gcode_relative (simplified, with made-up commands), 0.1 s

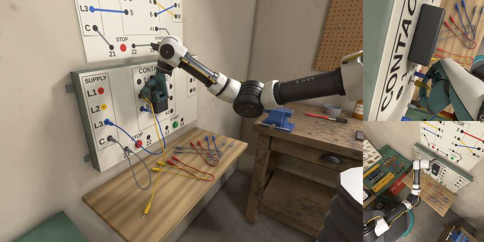R 529 -600 319, 80 12 -59, -50 -41 -76, 1, tips 17 35 106, 18 56 108, 6 45 62, -10 43 56, -22 42 51. Base. Camera 504 130 549, -15 -90 -41, -99 17 -2

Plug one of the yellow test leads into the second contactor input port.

G91 G1 X0.0 Y0.0 Z0.0 A0.0 B0.0 C0.0 S0.0
M100 (thumb) 0.3 -2.1 1.0
M100 (index) 0.0 2.0 1.0
